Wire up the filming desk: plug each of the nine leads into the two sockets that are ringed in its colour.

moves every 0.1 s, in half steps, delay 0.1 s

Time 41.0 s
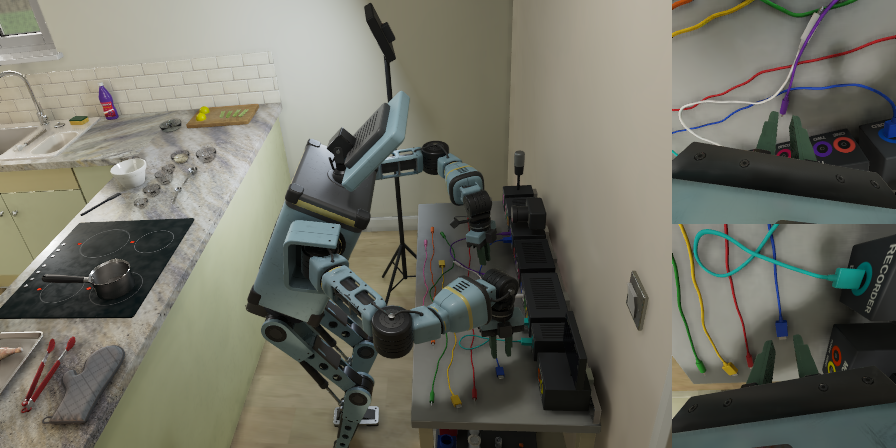C532 R574794531501599487600500507027e503741507 L586794634510599490565501576017e559734714

L503518497503500503500
L508538496508500507500
L508552496509498510500e502518469
L506554496506498508500
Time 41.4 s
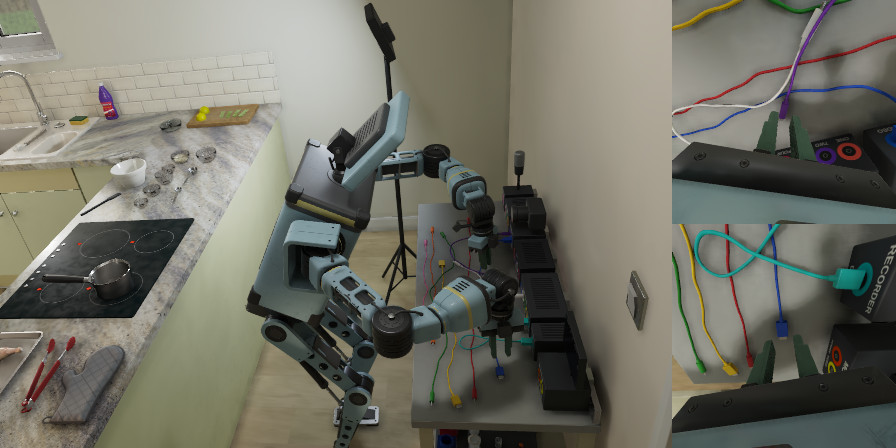C532 R574794531501599487600500507027e503741507 L587799634507600494564500576017e559736711

L503546499503500503500
L500532500502500501500
L500514500
L500504500
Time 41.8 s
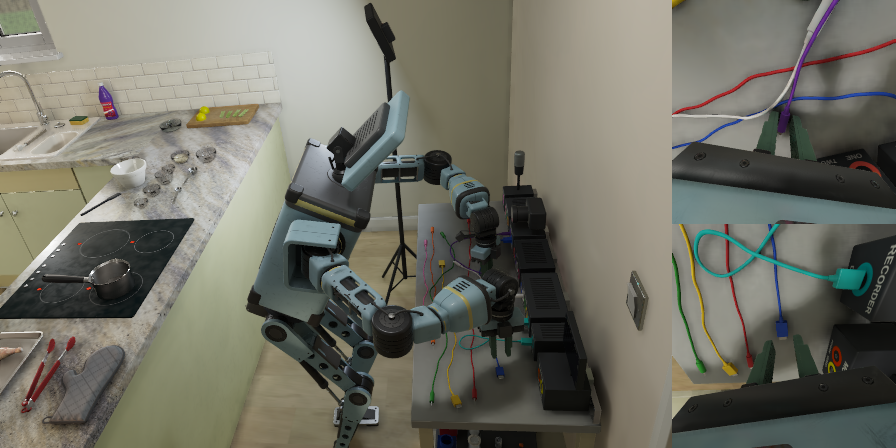C532 R574794531501599487600500507027e503741507 L588808633504600496564500577017e559740707

hold
L500500500500500500483
hold
hold
hold
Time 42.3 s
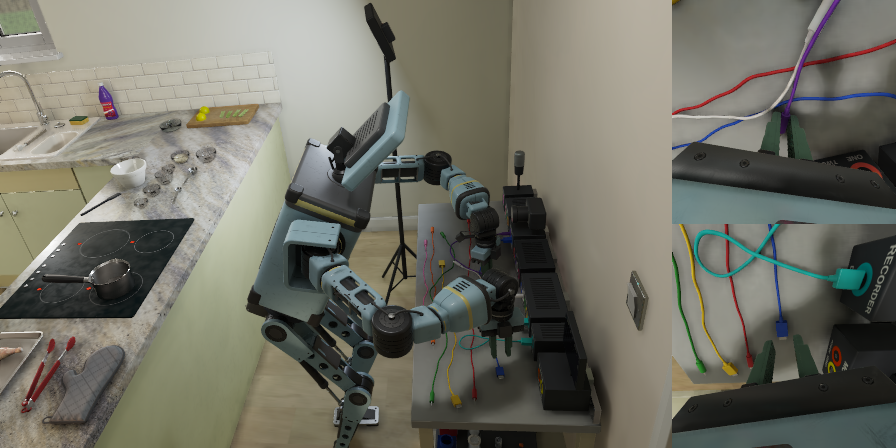C532 R574794531501599487600500507027e503741507 L588808633504600496564500577011e559741707

hold
hold
hold
L500484500
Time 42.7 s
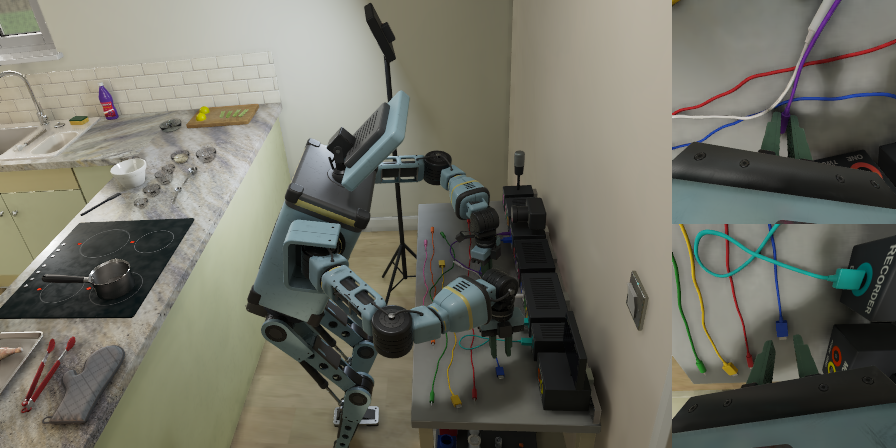C532 R574794531501599487600500507027e503741507 L588808633504600496564500577010e559741707

L502466501500498500500
L507446504499480497500
L511438510499462497500
L524450523499452497500e500468519
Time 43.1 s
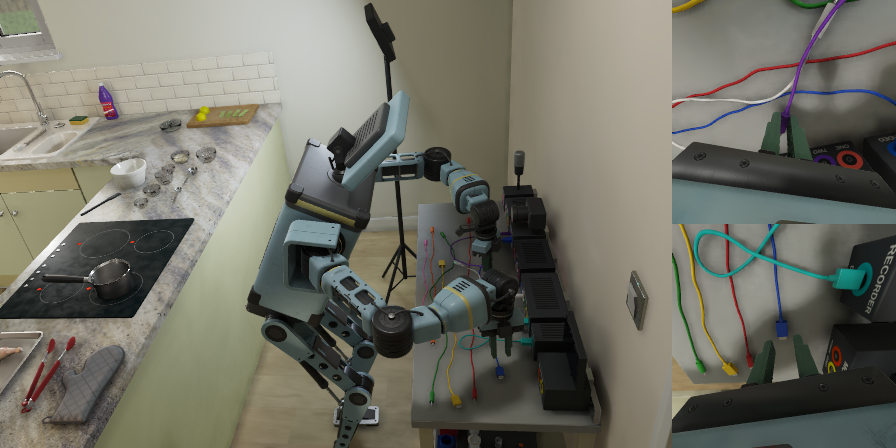C532 R574794531501599487600500507027e503741507 L589799634505600496556500583010e559738708

Re501494498 L537476536499448497500e497480520
L549502537499448496500e497498516
L557518532499454496500e499508504
L545530517499474497500
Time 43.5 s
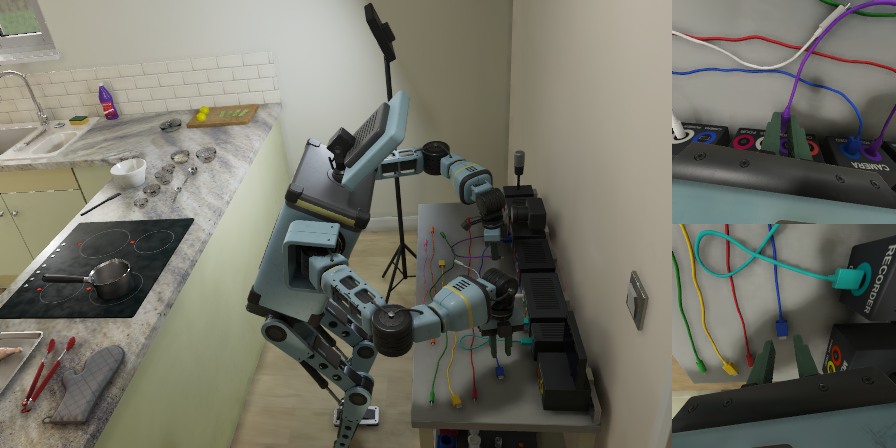C532 R574793531501599487600500507027e503740507 L597795641509600498521500598010e559733712

L528524503499492497500
L515512499
L506506500
hold
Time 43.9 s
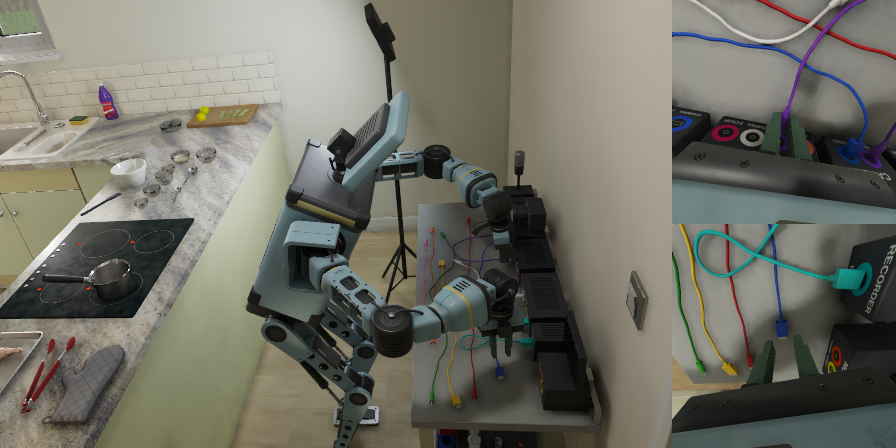C532 R574794531501599487600500507027e503740507 L603800642510599498513501599010e559736710

hold
hold
R499520497500508500500 L507500498
R497540497500518500500 L513502498
R495554496500522500500 L513502498
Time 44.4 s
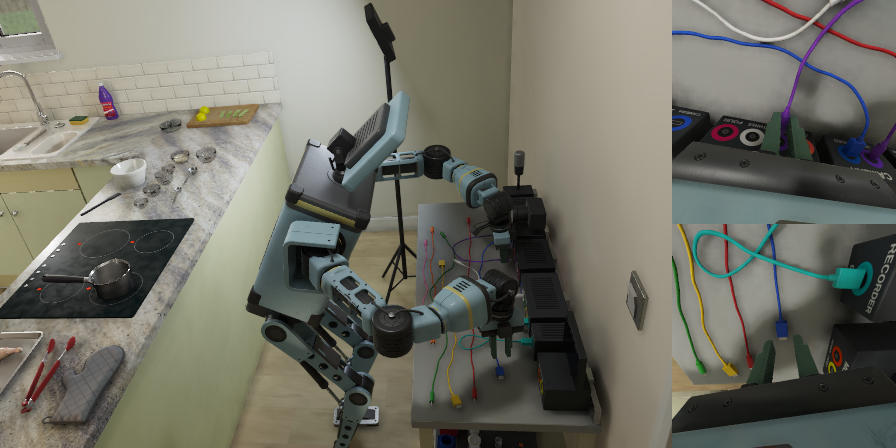C532 R574795531501599487600500505027e503741507 L604800642510599498514501599010e559736710

R497554497500518500500 L511500499
R498546499500510500500 L511500499
R500532500 L511500499
R500516500 L513500498
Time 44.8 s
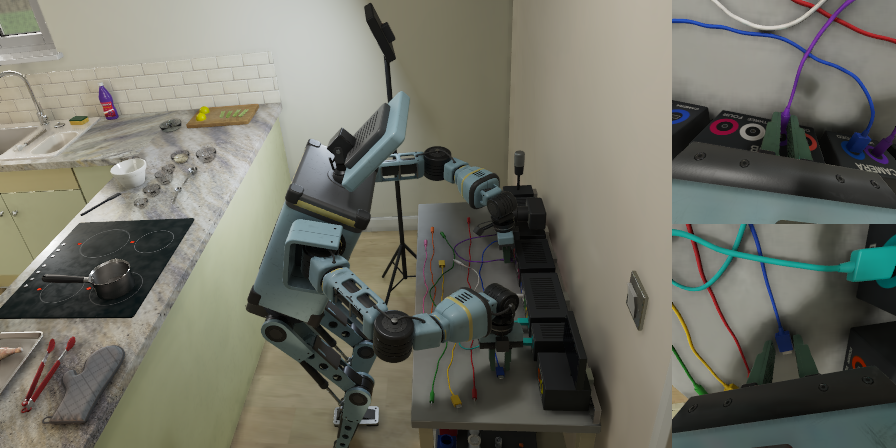C532 R573806530499599487600500492027e503745508 L606800642510599498514501599010e559737708

R500504500500500500473 L518500498
L524500498
L531500496
L535502495499498491500
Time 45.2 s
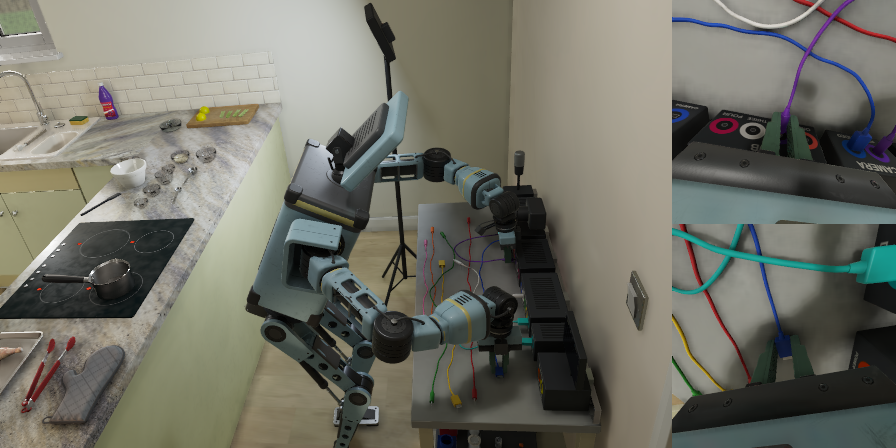C532 R573808530499599487600500492020e503746508 L607800641508600499514500599010e559737706

L537504496
L531504496497500491500
L533504496496500486500
L533504496497500484500
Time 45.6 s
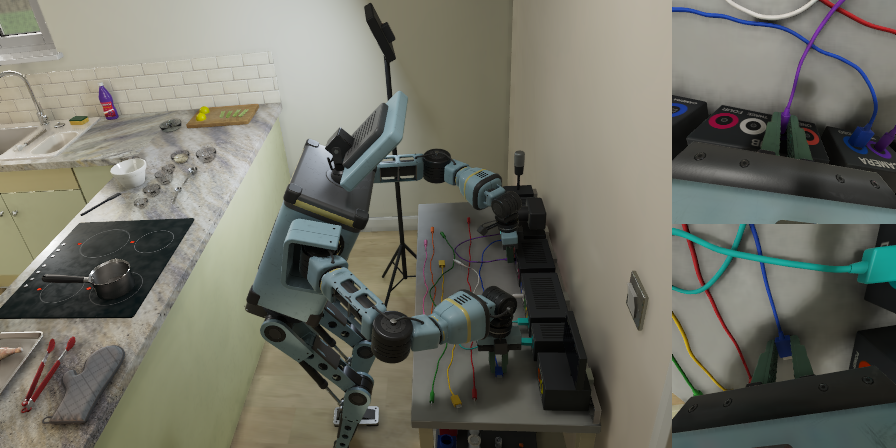C532 R572808530499599487600500492019e503746508 L608800641509600499513500599010e559738704

L531504496496500486500
L522504497496500492500
L513502498498500499500
L506500500499500502500
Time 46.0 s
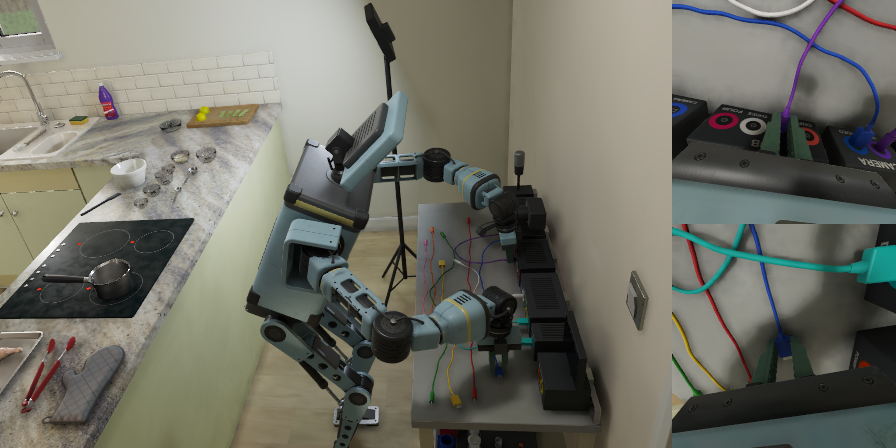C532 R572808530499599487600500492019e503746508 L608800641513599498513500599010e559737706

L501500498499500504500
L501500498
hold
hold
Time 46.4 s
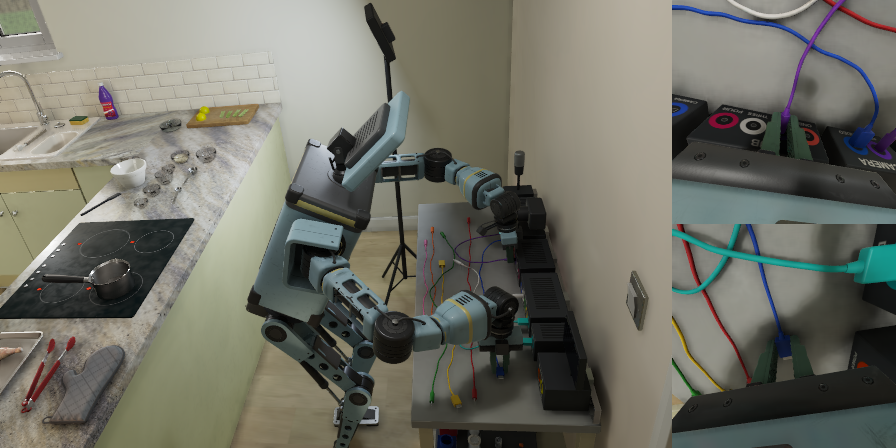C532 R573808530499599487600500492019e503746508 L608800641510599498513500599010e560738706

R500482500 L500502500500502500510
R502458501500498500500 L500502500500502500509
R505430510500486500500e501466496 L500500500
R508420526500472500500 L498496499
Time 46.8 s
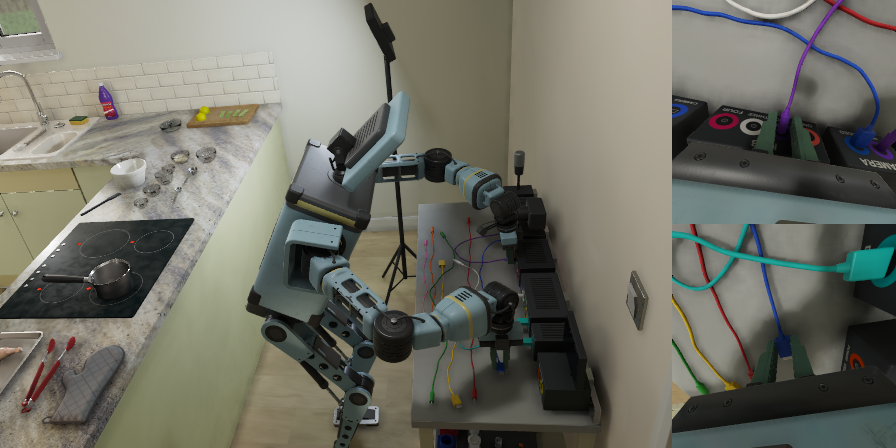C532 R573802530499599487600500494019e503745508 L608800641510599498514500599019e559738706

R516438558500460500500 L494482500e501484503
R524470592500450500500 L486468504500502500500e500476513
R528492611500440500500 L469460511500524500500e497474535
R532500618500432500500 L448458516500548500500e495476553
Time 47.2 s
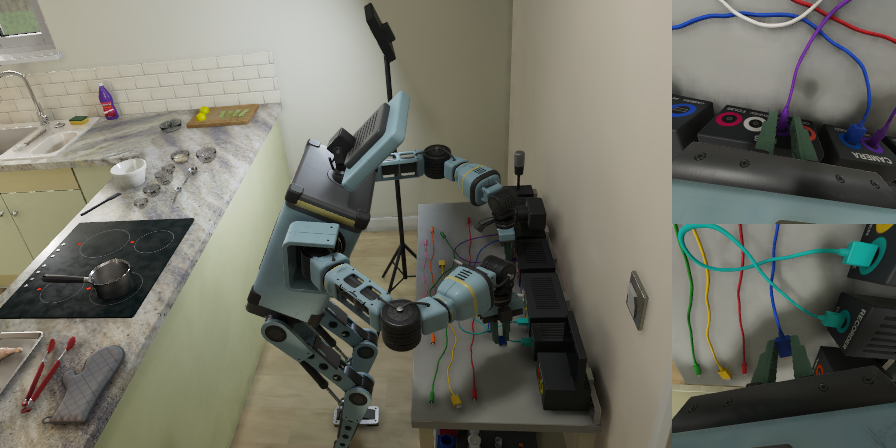C532 R577791545504599487596500527019e508739511 L606795642510599498517500599019e559735707

R531502622500430500500 L438472521500562500500e492486561
R530502624500428500500 L436486521498570499500e488494561
R533500623503428499500 L440494520498572499500e488498555
R531502620503430499500 L443498519498572499500e488500549
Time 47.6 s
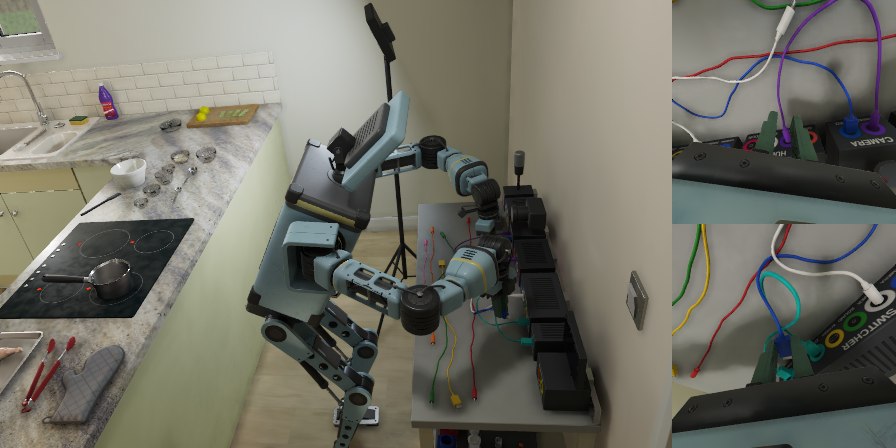C532 R584791572510599490569500572019e521740523 L593789646510599493560500580019e558731720

R529506620500434500500 L440500520499572502500e487504546
R531502620500438500500 L440492520498574499500e485500544
R536516607500450500500 L437498523498572499500e483502543
R539530585501462498500 L435498524497566501500e482502542
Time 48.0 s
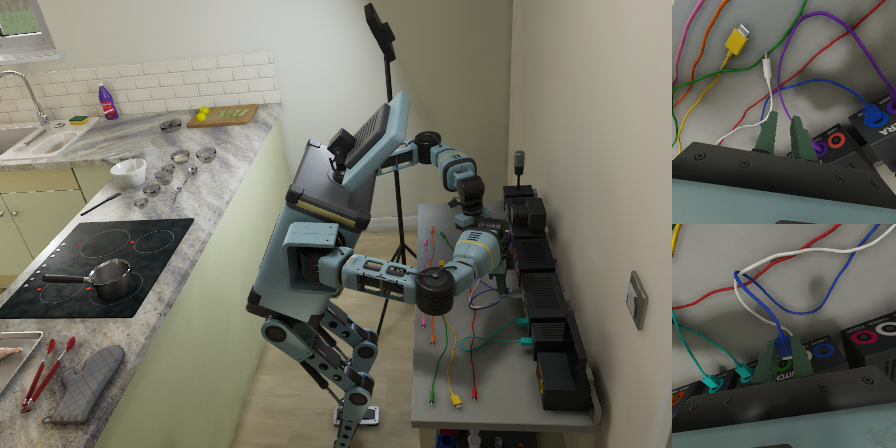C532 R591792598513599496527500596019e533740540 L580789651505599488593500536019e555731730

R535534546501478498500 L440496520497548501500
R526538511 L450500517499530502500
R516524497 L470498509500514500500
R507508498 L489498502500504500500
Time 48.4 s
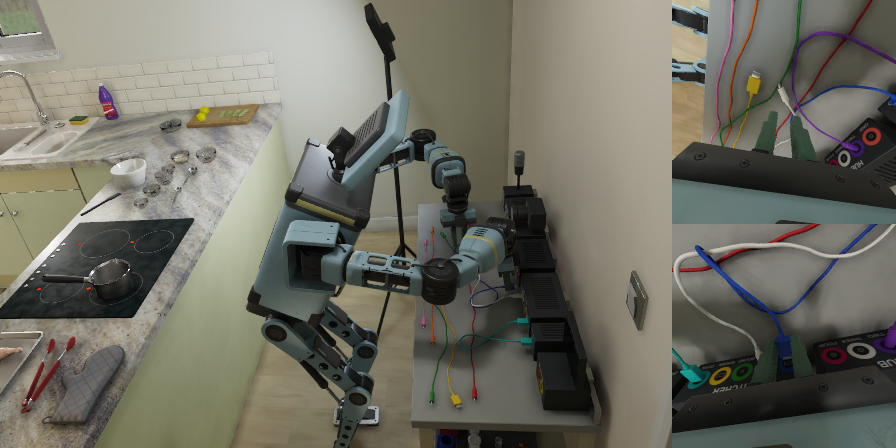C532 R598800606514599498514500599019e537743552 L568789655501599486600500505019e551732738

R503500499
hold
hold
hold
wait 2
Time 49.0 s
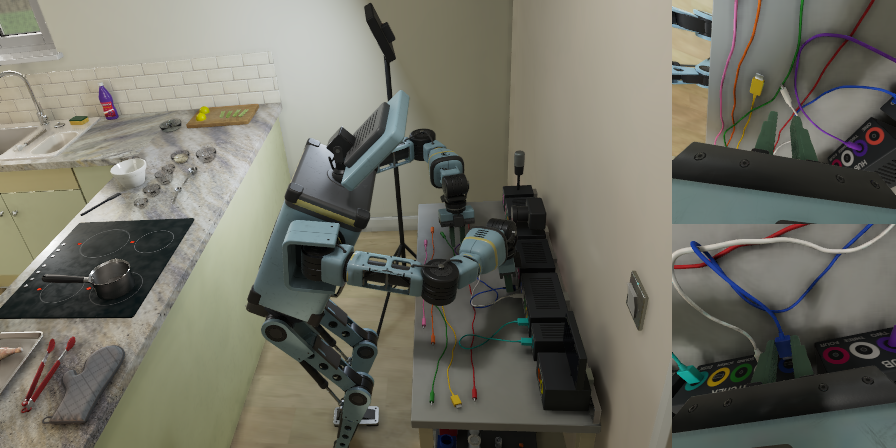C532 R599800606514599498514500599019e537743552 L568789655501599486600500504019e551732739

L502500501
hold
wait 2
R506500500500498500500
R513500500
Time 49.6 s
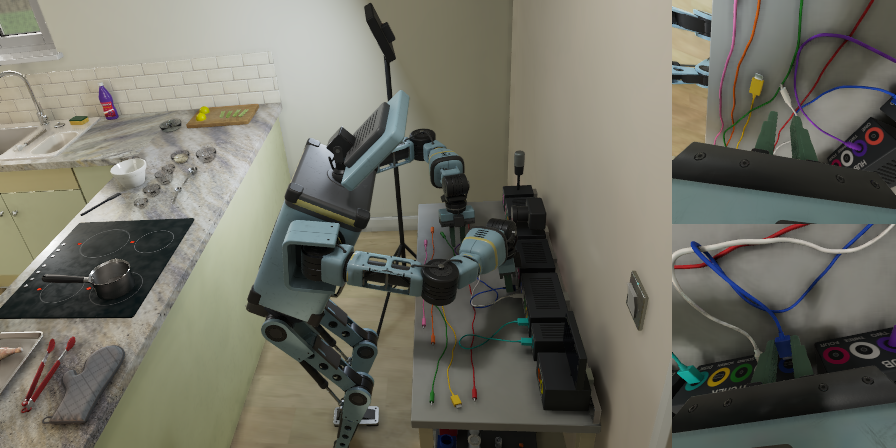C532 R599800606514599498514500599019e537743552 L568789655501599486600500504019e551732739

R513500500
R513500500
R513500498
R516502497
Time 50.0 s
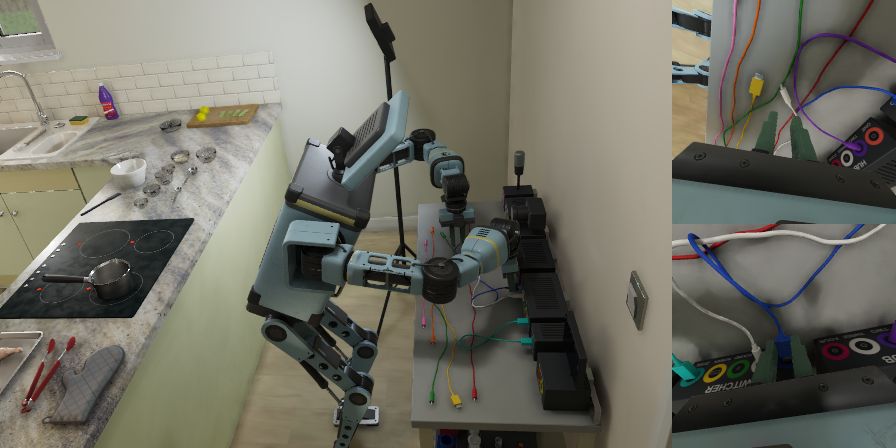C532 R601800606514599498513500599019e538743554 L568788655501599486600500504019e551732739

R520502496
R529502495
R534504494500500494500
R535504495501500490500
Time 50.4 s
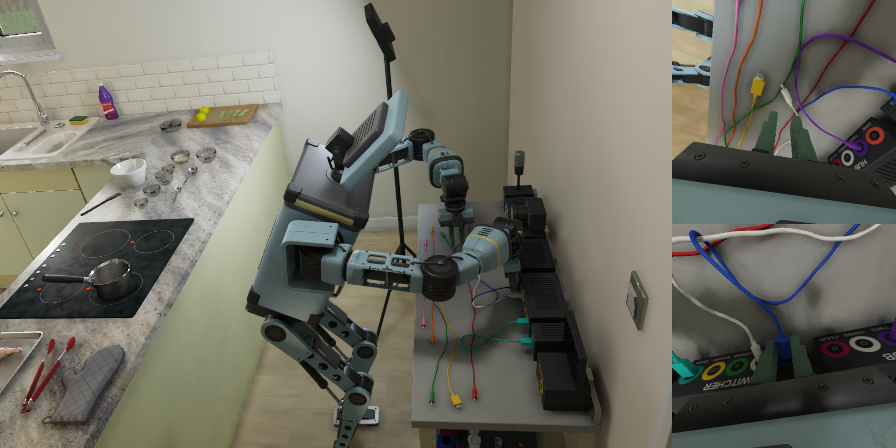C532 R602799606511599498513501599019e538743556 L567788655501599486600500504019e551732739

R535504495500502487500
R531504496501502485500
R531504496499500483500
R531504496499500485500
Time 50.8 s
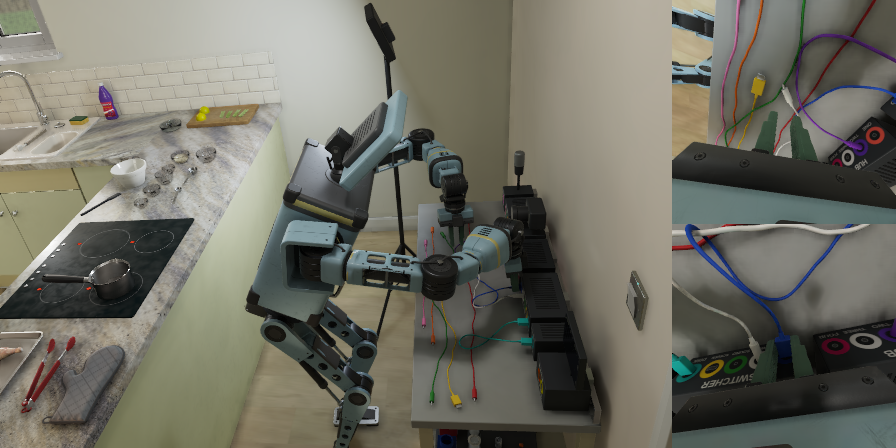C532 R603800606514599498513500599019e538744556 L567788655501599486600500504019e551732739

R522504497499500489500
R511502498501500496500
R504502499502500501500
R500500500501500503500
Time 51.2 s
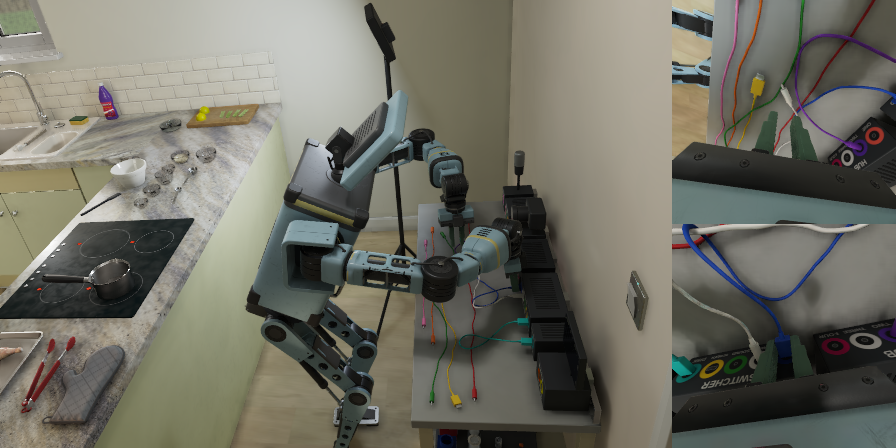C532 R603800606515599498513500599019e538744555 L568788655501599486600500505019e551732739

hold
hold
R500502500500500500510 L500502500500512500497
R500502500500500500508 L501502498502526501500
